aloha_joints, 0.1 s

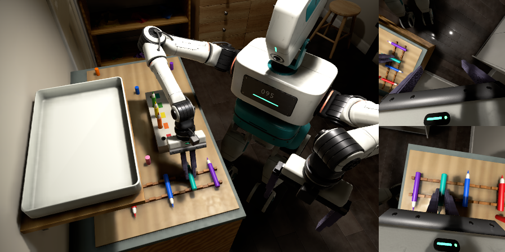R joints 120 39 -121 113 -78 51 16, 470 -94 51, 23 30 -92, 79 -61 0, 17. L joints 141 30 -125 70 -49 101 -150, 492 246 281, 0 0 -100, 0 100 0, 128. Torso joints 234. Base. Camera 865 202 929, -51 -39 -77, -61 79 0
[2.463, 0.519, -2.176, 1.215, -0.849, 1.770, -2.609, 1.00, 2.100, 0.687, -2.104, 1.981, -1.366, 0.882, 0.279, 0.13, 0.234, 0.000, 0.000, 0.000]

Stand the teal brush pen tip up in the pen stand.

[2.463, 0.520, -2.177, 1.218, -0.849, 1.768, -2.608, 1.00, 2.170, 0.729, -2.060, 1.982, -1.276, 0.949, 0.311, 0.00, 0.234, 0.000, 0.000, 0.000]
